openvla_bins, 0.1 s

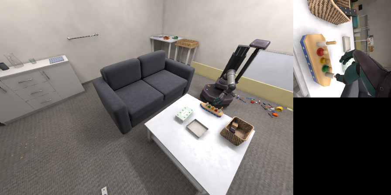R 847 58 1212, -48 45 75, -40 65 -64, 41, tips 15 19 124, 24 75 125, 6 75 125, -10 40 66, -22 39 60. Base. Camera 1475, -3 -74 -67

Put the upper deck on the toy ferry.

127 116 135 128 127 127 108 128 128 128 128 128 128 128 128 128 128 128 128 128 128 128 128 128 128
